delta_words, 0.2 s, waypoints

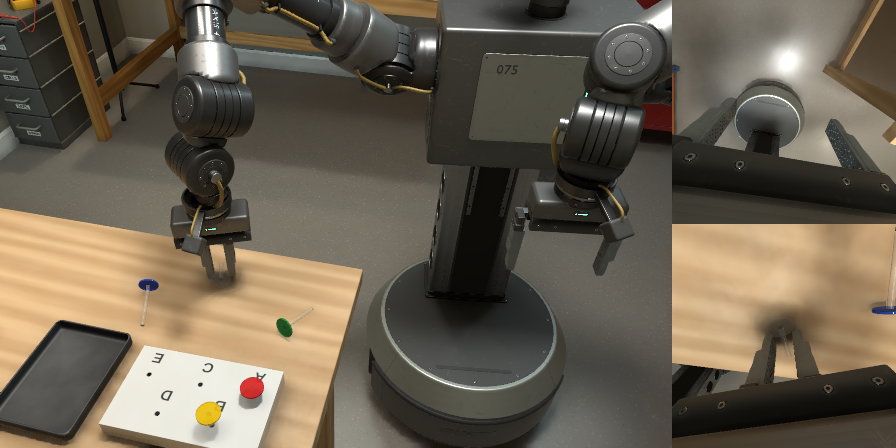R -185 635 628, 0 100 2, -99 0 -17, 22. L 304 546 551, 0 100 0, -100 0 9, 110. Camera 654, 0 65 76, 100 0 0

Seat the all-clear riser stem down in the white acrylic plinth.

R down 2 tipaway 0 L right 0
